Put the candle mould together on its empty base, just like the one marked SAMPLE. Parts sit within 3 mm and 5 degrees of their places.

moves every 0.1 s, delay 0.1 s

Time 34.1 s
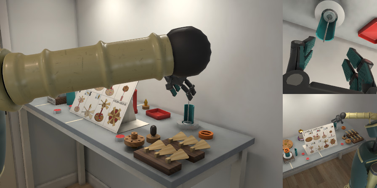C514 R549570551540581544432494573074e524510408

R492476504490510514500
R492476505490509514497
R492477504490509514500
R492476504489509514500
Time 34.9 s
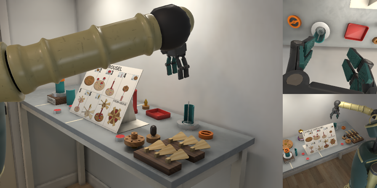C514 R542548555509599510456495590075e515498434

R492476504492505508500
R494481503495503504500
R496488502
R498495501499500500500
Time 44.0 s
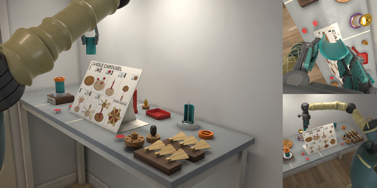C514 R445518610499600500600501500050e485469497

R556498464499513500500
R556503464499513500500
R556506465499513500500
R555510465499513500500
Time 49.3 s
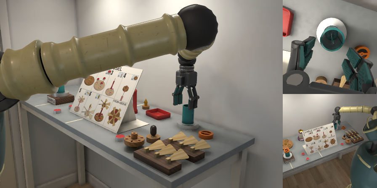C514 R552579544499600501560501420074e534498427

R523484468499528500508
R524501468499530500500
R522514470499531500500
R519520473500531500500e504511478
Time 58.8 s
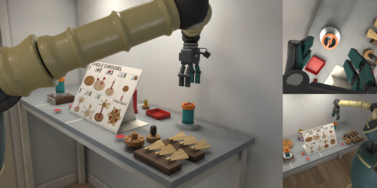C514 R556560550501600499438500421080e529487435

hold
hold
hold
hold
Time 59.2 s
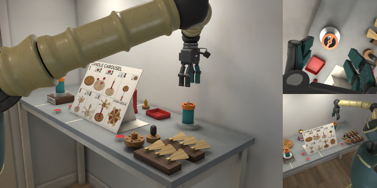C514 R556561550501600499438500421080e529487435

done
